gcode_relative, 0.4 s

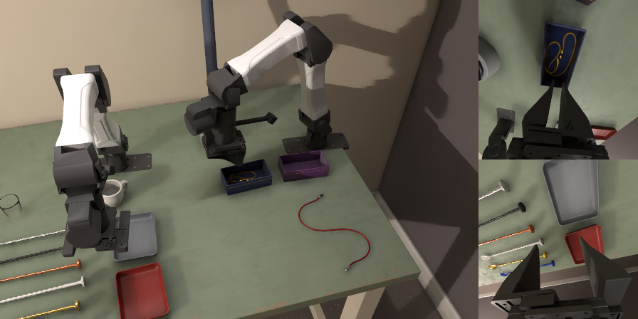R 400 -294 117, 1 -3 -100, 4 100 -3, 75. L 192 40 93, 1 -4 -100, 99 13 1, 16. Camera 1028 -99 924, -71 12 -70, 16 99 0

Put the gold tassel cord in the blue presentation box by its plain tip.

T2 G91 G1 X-3.5 Y7.3 Z38.5 A1.5 B0.7 C0.2 S15.7
